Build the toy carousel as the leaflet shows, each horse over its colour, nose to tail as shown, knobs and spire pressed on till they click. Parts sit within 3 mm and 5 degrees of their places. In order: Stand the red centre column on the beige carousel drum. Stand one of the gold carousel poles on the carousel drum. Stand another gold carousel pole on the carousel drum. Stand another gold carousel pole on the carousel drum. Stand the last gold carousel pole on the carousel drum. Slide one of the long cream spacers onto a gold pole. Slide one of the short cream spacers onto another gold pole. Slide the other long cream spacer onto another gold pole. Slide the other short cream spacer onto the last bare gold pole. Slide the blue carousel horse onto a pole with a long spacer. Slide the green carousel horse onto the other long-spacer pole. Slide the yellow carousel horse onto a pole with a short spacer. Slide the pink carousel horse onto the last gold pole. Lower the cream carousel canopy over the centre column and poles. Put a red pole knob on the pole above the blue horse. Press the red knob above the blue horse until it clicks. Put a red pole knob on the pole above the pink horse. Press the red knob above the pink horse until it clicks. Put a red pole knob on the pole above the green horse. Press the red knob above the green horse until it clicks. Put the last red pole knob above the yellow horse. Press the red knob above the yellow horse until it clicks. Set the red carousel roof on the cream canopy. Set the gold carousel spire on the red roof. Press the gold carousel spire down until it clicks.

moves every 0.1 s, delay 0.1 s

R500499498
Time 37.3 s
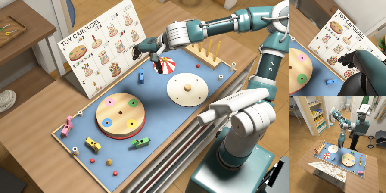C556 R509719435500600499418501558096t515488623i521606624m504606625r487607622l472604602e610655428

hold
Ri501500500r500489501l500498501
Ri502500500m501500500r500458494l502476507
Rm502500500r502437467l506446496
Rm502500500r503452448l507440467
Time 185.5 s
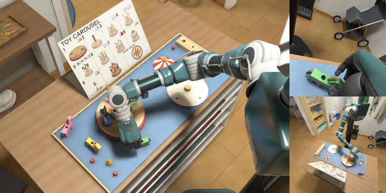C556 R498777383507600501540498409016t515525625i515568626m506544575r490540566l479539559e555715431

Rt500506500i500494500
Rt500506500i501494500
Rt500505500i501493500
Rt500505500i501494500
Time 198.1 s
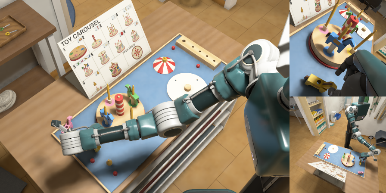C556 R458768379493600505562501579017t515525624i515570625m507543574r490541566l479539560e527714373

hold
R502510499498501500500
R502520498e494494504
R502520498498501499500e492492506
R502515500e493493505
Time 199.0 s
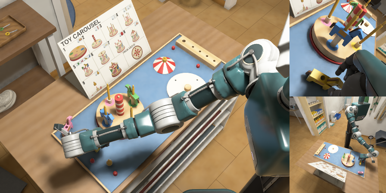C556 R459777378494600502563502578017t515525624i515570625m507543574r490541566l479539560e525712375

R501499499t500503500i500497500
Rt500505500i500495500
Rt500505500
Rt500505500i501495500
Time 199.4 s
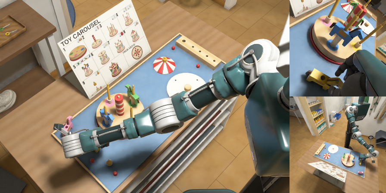C556 R458777378494600502563502578011t515528624i515566625m507543574r490541566l479539560e525712375

Rt500504500i501495500
Rt500504500i501495500
Rt499504500i500495500
Rt499505500i500495500
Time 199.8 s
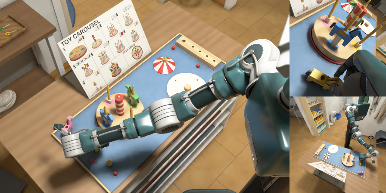C556 R458777378494600502563502578004t515533625i516560626m507543574r490541566l479539560e525712375

Rt500503499i500497499l500500499
Rt501507497i501493497m500500497r500500497l500500498
Rt501509497i501492497l501500497
Rt501510497i501491497m500500497r500500497
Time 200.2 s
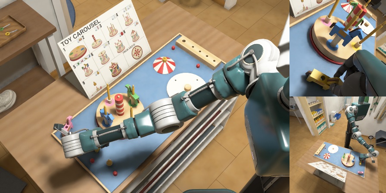C556 R458777378494600502563502578002t515534624i516559625m507544572r490541564l479539558e525712375

R502497499m500500497r500500497l501501497
R503486500500498501500m500500497r500500497
R503475500500496501500m500500497r500500497l500500498
R504473501500493500500m500500497r500500497l500500498e513511491
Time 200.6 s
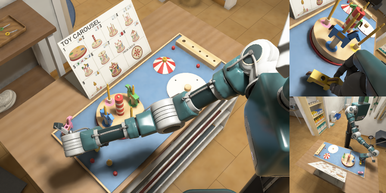C556 R459773378493600502561503579002t515534624i516559625m507544569r490540561l479540555e526713376

R507477503501491500500e518513479
R510481504501490500500m500500497r500501497l500501498e519513479
R511477506501488500500e520513483
R513472509501485499500m500500497l500501498e521514487
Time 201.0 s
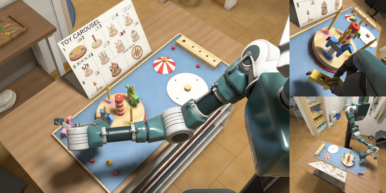C556 R462763381492600500550504586002t515534624i516559625m507544565r490541558l479540552e534719371

R515468510501482500500e522514493
R515467510501482500500m500501498r500501499l500501499e521512498
R515468510501482500500e517511502
R514469510501482500500e515510505
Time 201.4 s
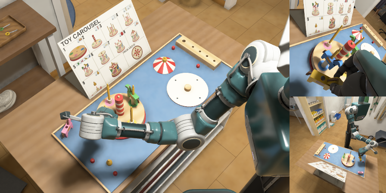C556 R467750386492600498527504596002t515534624i516559625m507545563r490542556l478542551e544725367

R515469510501482500500e514508508
R516470511501482500500e512507510
R517473512501482499500e512507512
R517475512500482499500e511507514
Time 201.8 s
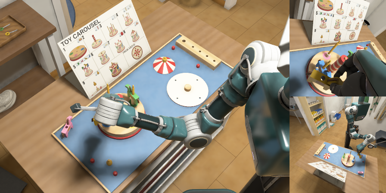C556 R475736392492600497496503600003t515534624i516559625m507545562r490542556l478542551e552730372

R517478513500482500500
R519481514500482500500
R521485516500482500500
R523489517500482500500
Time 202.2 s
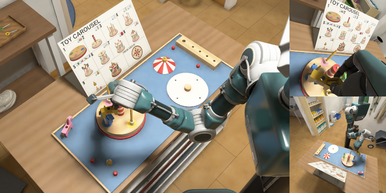C556 R481729398493600495472503596003t515534624i516559625m507545562r490542556l478542551e556732378

R526495519500482500500
R528501520500482500500
R526505519500483500500
R523507517500484500500e534504524
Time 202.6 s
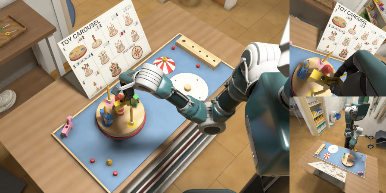C556 R492728407494600493447503585003t515534624i516559625m507545562r490542556l478542551e567736387

R516509512500487500500e531501526
R509511506500490500500e525499522
R503509501500494500500e516499513
hold
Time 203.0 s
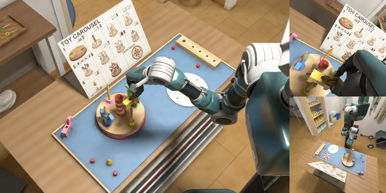C556 R498732412495600492432503574003t515534624i516559625m507545562r490542556l478542551e581736398

R501500498
hold
hold
hold
R502504499499500502500e508500503
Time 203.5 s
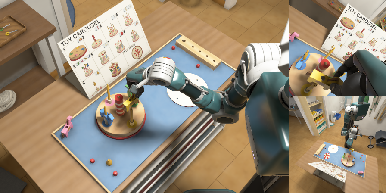C556 R498732411495600492432503574003t515534624i516559625m507545562r490542556l478542551e581736398

R503508498499500503500e515500505
R505509499499501503500e517499506
R504510499499501502500e516499506
R502514499e515499503
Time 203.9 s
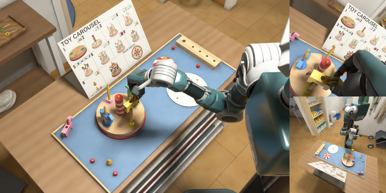C556 R498735411492599491433501574003t515534624i516559625m507545562r490542556l478542551e586736400

R501517498500500501500e514500500
R501516498e513499502
R502511499e510498506
R502505500e505498506
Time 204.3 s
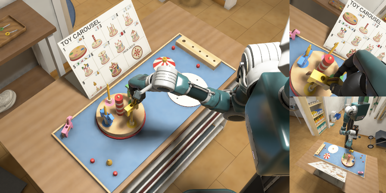C556 R498742411491599490433501574003t515534624i516559625m507545562r490542556l478542551e592736401

R501502499
hold
hold
hold
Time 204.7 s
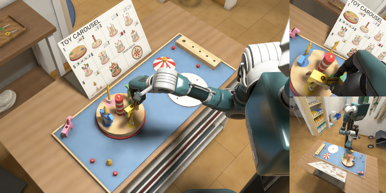C556 R499743411491599490433501574003t515534624i516559625m507545562r490542556l478542551e593735402

hold
R501511499
R501523499
R501529499
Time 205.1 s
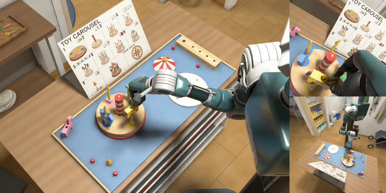C556 R498748411491599490433501574003t515534624i516559625m507545562r490542556l478542551e596735401

R500530499e514497504
R500529498e512496507
R501525499
R501518499e506498503
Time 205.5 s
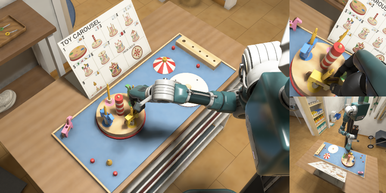C556 R498759411491599490433501574003t515534624i516559625m507545562r490542556l478542551e599734402

R501512499e504498507
R501509499e503498506
R501507499
hold
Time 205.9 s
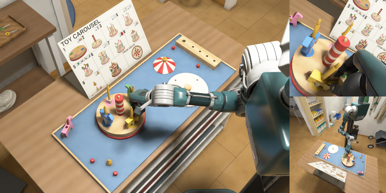C556 R498765411491599491433501575003t515534624i516559625m507545562r490542556l478542551e601734404

hold
hold
R501500499t501505499i501496499
Rt499500500i500499500
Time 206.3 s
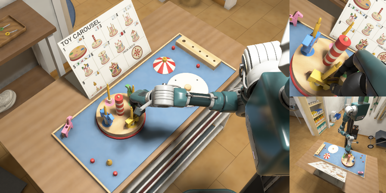C556 R498765411491599491433501575003t515534624i516559625m507545562r490542556l478542551e602734404

Rt500499500i500501500
Rt500498500i500501500
Ri500502500
Rt500497500i499503500
Rt500493500i499507500m500499504r500500503l500499503
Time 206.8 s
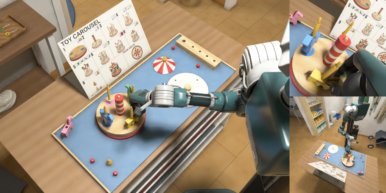C556 R498766411491599490433501575006t515532624i516561626m507545562r490542556l478542551e602734404

Rr500499503
R500499499m499499507r500498507l501498506
Rr500499505
Rm500500503l500500503
